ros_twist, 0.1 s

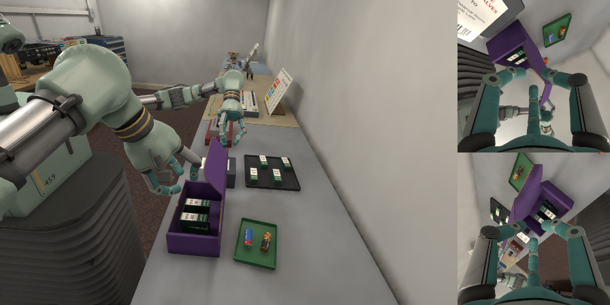R 470 -107 285, 36 32 -88, -93 6 -36, 31, tips 0 -23 147, 20 12 147, -20 11 146. L 558 198 215, 0 -73 -68, 100 0 0, 30, tips 0 23 146, 20 -12 147, -20 -12 147. Base. Camera 564 -460 576, 0 85 -53, 100 5 7

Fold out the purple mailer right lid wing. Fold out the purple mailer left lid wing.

right_twist: {linear: {x: 0.032, y: -0.155, z: -0.056}, angular: {x: 0.57, y: 0.42, z: 0.16}}
right_gripper: {position: 0.031}
right_thumb: {thumb_x: 0.000, thumb_y: 0.000, thumb_z: 0.000}
right_index: {index_x: 0.000, index_y: 0.000, index_z: 0.000}
right_middle: {middle_x: 0.000, middle_y: 0.000, middle_z: 0.000}
left_twist: {linear: {x: -0.004, y: 0.000, z: 0.002}, angular: {x: 0.00, y: 0.00, z: 0.00}}
left_gripper: {position: 0.030}
left_thumb: {thumb_x: 0.000, thumb_y: 0.000, thumb_z: 0.000}
left_index: {index_x: 0.000, index_y: 0.000, index_z: 0.000}
left_middle: {middle_x: 0.000, middle_y: 0.000, middle_z: 0.000}
cmd_vel: {linear: {x: 0.000, y: 0.000}, angular: {z: 0.00}}
